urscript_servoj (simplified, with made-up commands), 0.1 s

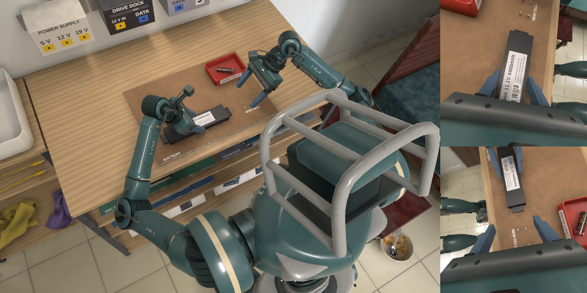R joints 57 39 -39 102 -88 95 -37, 462 -127 900, 0 57 -82, 100 0 0, 80. L joints 48 24 -36 98 -104 93 -39, 476 52 838, 0 -59 -80, -100 0 -1, 56. Torso joints 267. Base. Camera -32 296 1751, 38 -26 -89, -48 -88 6
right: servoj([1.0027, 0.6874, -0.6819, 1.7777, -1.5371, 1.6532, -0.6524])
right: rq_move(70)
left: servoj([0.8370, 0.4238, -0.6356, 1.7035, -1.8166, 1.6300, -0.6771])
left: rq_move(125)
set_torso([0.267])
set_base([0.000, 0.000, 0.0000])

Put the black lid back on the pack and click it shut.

right: servoj([1.0077, 0.6834, -0.6835, 1.7693, -1.5365, 1.6565, -0.6537])
left: servoj([0.8305, 0.4243, -0.6531, 1.6901, -1.8345, 1.6300, -0.6835])
left: rq_move(151)
set_torso([0.265])
set_base([0.000, 0.000, -0.0001])
